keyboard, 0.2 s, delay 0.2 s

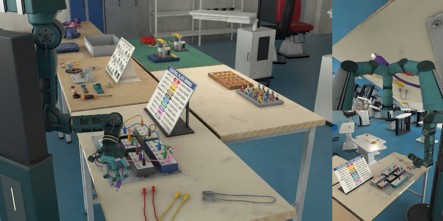R -182 854 1359, 32 89 -32, 67 3 74, 1, tips 0 -7 133, 8 5 136, -8 5 137. Base. Camera 1744, 0 37 93, 100 0 0

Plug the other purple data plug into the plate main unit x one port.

> a8 r2 w8 i7 e13 l7 x1
